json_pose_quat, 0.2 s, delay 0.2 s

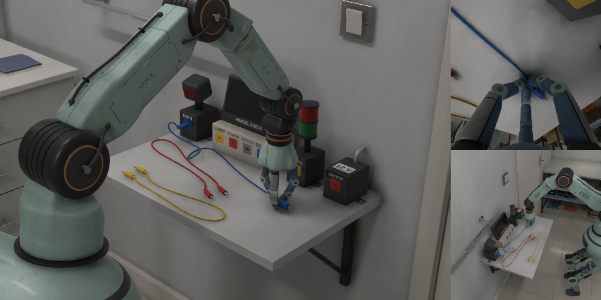R 515 -155 795, 0 0 -100, -23 -97 0, 4, tips 0 -4 147, 10 8 147, -11 7 147. Base. Camera -916 -806 1666, 79 44 -43, 49 -87 1
{"arm": {"position": [0.515, -0.155, 0.795], "rotation": [0.000, -0.993, 0.114, 0.001], "gripper": 0.004, "thumb": [0.000, -0.004, 0.147], "index": [0.010, 0.008, 0.147], "middle": [-0.011, 0.007, 0.147]}, "base": [0.000, 0.000, 0.000]}

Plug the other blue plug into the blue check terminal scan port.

{"arm": {"position": [0.514, -0.156, 0.793], "rotation": [-0.001, -0.993, 0.115, 0.003], "gripper": 0.009, "thumb": [0.000, 0.013, 0.136], "index": [-0.012, -0.006, 0.132], "middle": [0.010, -0.007, 0.132]}}
